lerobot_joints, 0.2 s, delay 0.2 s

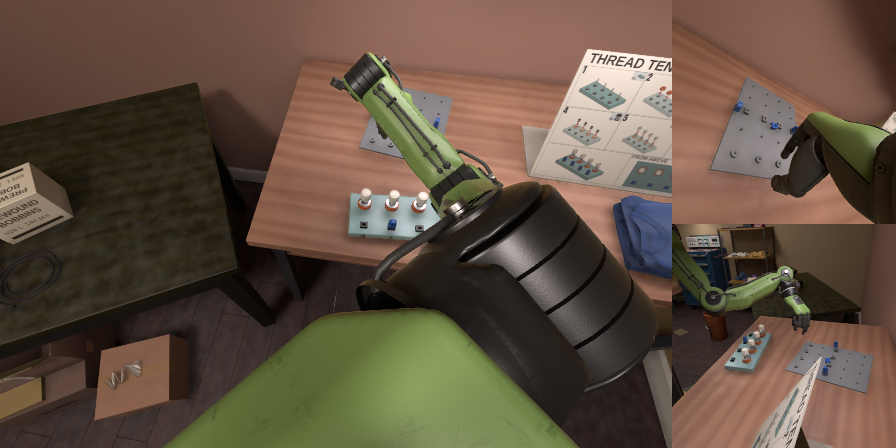R joints 17 40 87 -102 66, 456 -520 102, -16 -2 -99, 16 -99 0, 16, tips 15 25 124, 15 69 126, 7 43 74, -10 40 66. Torso joints 744. Base. Head -40 62. Camera 99 -42 680, 36 -30 -88, -64 -77 0
{"j1.pos": 17.4, "j2.pos": 39.5, "j3.pos": 86.7, "j4.pos": -102.2, "j5.pos": 66.4, "grip.pos": 16, "thumb_x.pos": 14.7, "thumb_y.pos": 25.2, "thumb_z.pos": 124.2, "index_x.pos": 15.1, "index_y.pos": 68.6, "index_z.pos": 125.5, "middle_x.pos": 6.7, "middle_y.pos": 43.3, "middle_z.pos": 74.3, "ring_x.pos": -10.0, "ring_y.pos": 40.4, "ring_z.pos": 65.7, "t1.pos": 744.4, "forward.pos": 0.0, "left.pos": 0.0, "turn_left.pos": 0.0, "pan.pos": -40.0, "tilt.pos": 62.0}

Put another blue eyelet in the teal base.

{"j1.pos": 20.3, "j2.pos": 40.8, "j3.pos": 75.3, "j4.pos": -88.6, "j5.pos": 49.3, "grip.pos": 16, "thumb_x.pos": 14.8, "thumb_y.pos": 25.1, "thumb_z.pos": 124.2, "index_x.pos": 15.0, "index_y.pos": 68.6, "index_z.pos": 125.5, "middle_x.pos": 6.6, "middle_y.pos": 43.3, "middle_z.pos": 74.5, "ring_x.pos": -10.0, "ring_y.pos": 40.4, "ring_z.pos": 65.8, "t1.pos": 744.3, "forward.pos": 0.0, "left.pos": 0.0, "turn_left.pos": 0.0, "pan.pos": -39.9, "tilt.pos": 62.0}
